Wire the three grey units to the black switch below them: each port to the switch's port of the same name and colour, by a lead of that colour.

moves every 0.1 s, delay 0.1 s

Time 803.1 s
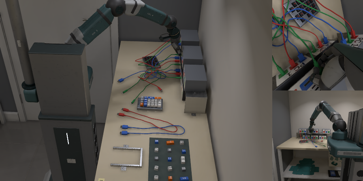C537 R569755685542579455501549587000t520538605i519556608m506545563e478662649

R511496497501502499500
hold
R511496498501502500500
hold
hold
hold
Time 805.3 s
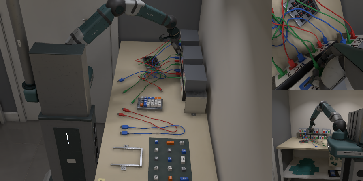C537 R569755686543579456502549587009t518530606i518564608m507544566e477662649

R499499500m500500506
R495493500i500499500m500499505
R490486501500499500500
R484479501
R480476501500498500500
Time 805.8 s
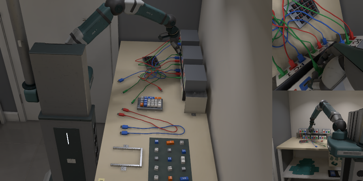C537 R567753686543579456501548587012t518528606i517566608m507543573e475659649

R481478501
R484483501
R491491500
R497497500
hold
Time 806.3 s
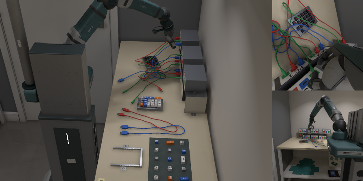C537 R559743686544579457500548588012t518528606i517566608m507543574e468651646

hold
R500500500500499500500
Rt500498504i499504506
Rt500488514i497516515
Rt499473518i497530516
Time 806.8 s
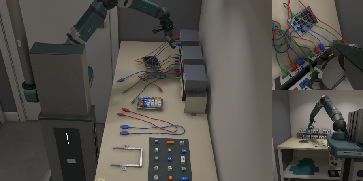C537 R559743686544579457499549587014t518526609i517568612m507543574e468651647

Rt500467512i499533508
Rt499473504i501522501
Rt498486499i501510499
Rt498493499
hold
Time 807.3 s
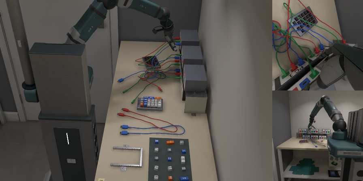C537 R559743686544579457499549587070t516490624i515606624m507543574e468651647

R499499500500501501500t499509501i500495502
R496499503501505503500t500512501i500488501
R492498506502510506500t500514501i500488501
R487498509502518511500t500511500i500488500
R483497511502524514500t500512500i500489500
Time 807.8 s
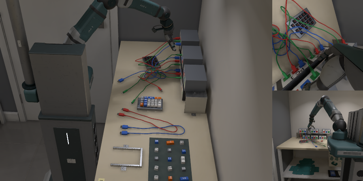C537 R557743687538581455503547588053t515500625i515594626m507543574e468652647

R479497514501529516500t500513500i500488500
R477496515500533517500t500512500i500489500
R476497515498535517500t500510500i500488500
R475498514496536516500t500502500i500496500
R475500512494536514500t501519496i502479496m500500498
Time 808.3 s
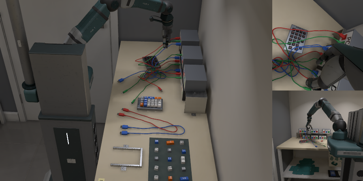C537 R543741694483585449537553576026t515518625i515575626m507543574e472658653

R474501510492537513500t500503500i500497500m500500501
R474501509490537512500t500501500i500497500m500500501
R474501508488536511500i499507501
R474502507487535509500
R473502506485535508500
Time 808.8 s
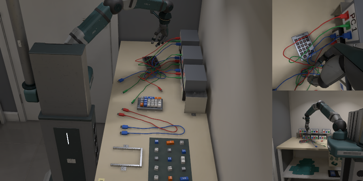C537 R530741699441571461559571538018t515523624i516569625m507543574e473663657

R472502505483535507500
R472502504481534506500
R472501502479533505500
R471501502477532503500
R470503502475531501500
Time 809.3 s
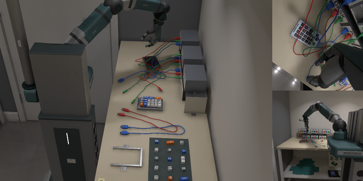C537 R514741703417554487556580478020t515522624i515571625m507543574e473665661

R470507502474529499500
R469516501472528498500
R470525500471526496500
R470535500470524495500
R470540500469522493500
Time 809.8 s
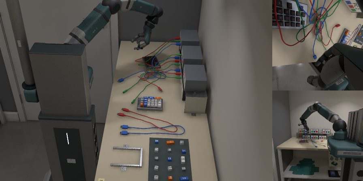C537 R497749704417556506527550418020t515522624i515571625m507543574e470669669

R471539500470519492500
R475534500473515491500
R481526500479510493500
R487519500485507494500
R493510500492503497500
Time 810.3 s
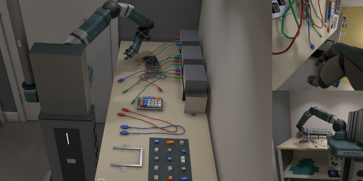C537 R485767704426568499506504400020t515522624i515571625m507543574e469680678

hold
R500500500500500500500
hold
R500500500 B499500500
B491500500
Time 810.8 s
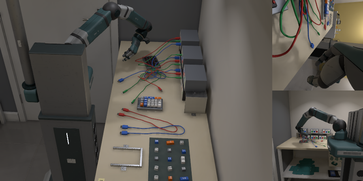C537 R484768704428569497504500400020t515522624i515571625m507543574e469680678

B477500500
B460500499
B448500499
B442500499
B444500499
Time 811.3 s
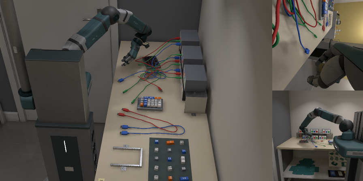C537 R483768684428569497504500400020t515522624i515571625m507543574e468680658

B452500499
B465500499
B481500500
hold
hold
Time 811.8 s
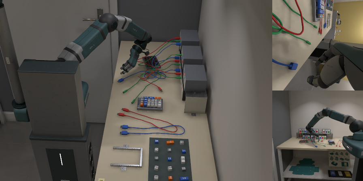C537 R482768667428569497503500400020t515522624i515571625m507543574e467680643

hold
hold
hold
hold
R500506501
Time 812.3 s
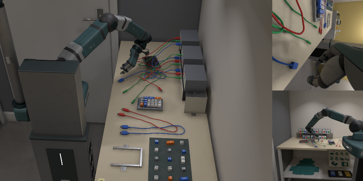C537 R482769668428569497504500400020t515522624i515571625m507543574e467680643

R500512501
R500515501
R500514501
R499509501
R500504501500500500500
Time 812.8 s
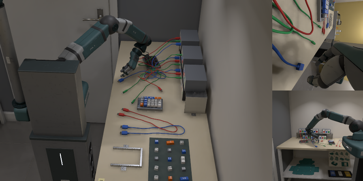C537 R482774669427569497504499400020t515522624i515571625m507543574e468684644

hold
R500500500
hold
hold
R500499499
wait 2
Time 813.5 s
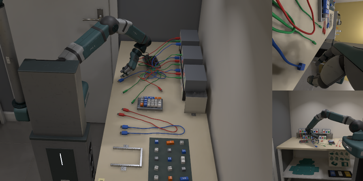C537 R482775669428569497504499400020t515522624i515571625m507543574e468685644

hold
R501509500
R502518499
R502521499
R501518499
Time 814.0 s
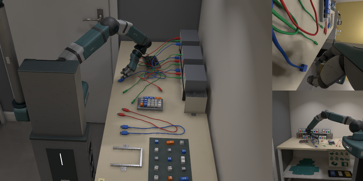C537 R483779669427569497504500400020t515522624i515571625m507543574e469689645

R500516499
R500513500
R501508500
R500503500
hold
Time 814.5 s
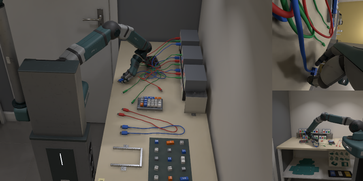C537 R483785668427569497503500400020t514522624i515571625m507543574e470693646

hold
R500501505i500501501
R501500511500499500500
R501500515500498500500
R501500515500498500500
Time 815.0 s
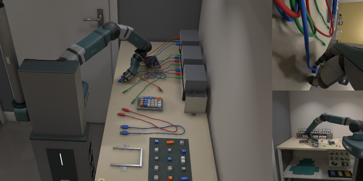C537 R483785672427569496505499400020t515522624i515573626m507543574e469695647

R502500514500498500500t501499501
R502500512i500498500
R501501507500499500500i500499499
Rt502500500
R500500500t502499500
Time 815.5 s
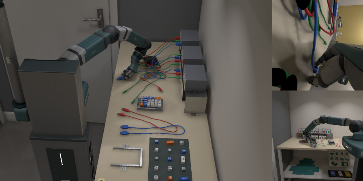C537 R484785677428569494508500400020t514523625i515571625m507543574e468700649

hold
hold
R495501496500499501500t503499500
R491501492500499502500
R488501490499499502500
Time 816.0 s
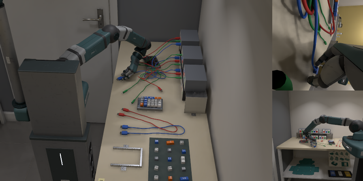C537 R483785676427568494508500400021t514521625i515571625m507543574e468699649

R489501490499499502500
R492501494500499502500
Rt503502499
hold
Rt502503500
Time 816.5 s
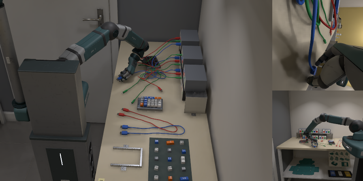C537 R479785672425566493510500400021t515521624i515571625m507543574e467695649

hold
Rt501505500i500496500
Rt500505500
Rt500505500
R499501500500501497500t500504500i500496500
R499500500500503493500t501504500
R499499499500505489500t501505500i500496500
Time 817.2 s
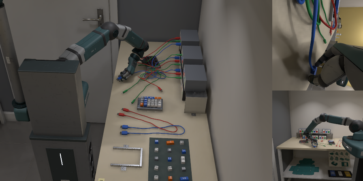C537 R479786672427568493509500400014t514526624i515568625m507543574e467693649

R498499499500506487500t501505500i500495500
Rt502505500i501495500
R500501501500501498500t502505500i501494500
R501502501500497506500t502503499i501497499
R502503501500494512500t501506498i501493498m500500497
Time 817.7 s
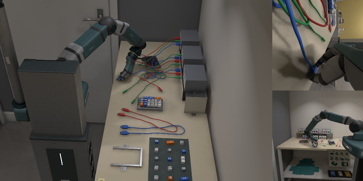C537 R479785672435576497503499400009t514531625i515565626m507543574e465689648

R502503501500494513500
R502503501499496510500t501507498i501492498m500500497
Rm500500497
R500501499500499502500
Rt501506499m500500497
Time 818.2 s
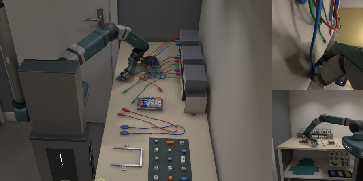C537 R479786673425565492510499401007t514532624i515564625m507543571e467697649

hold
Rm500500497
hold
R500501500500500499500m500500497
R500500500500501496500
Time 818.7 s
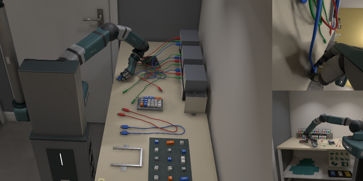C537 R479786672424565492510499401007t514531624i515563625m507544566e467697649

R499500500501503493500
R499499499501505489500
R498499499501507485500
R498499499500510482500
R497499499499512480500
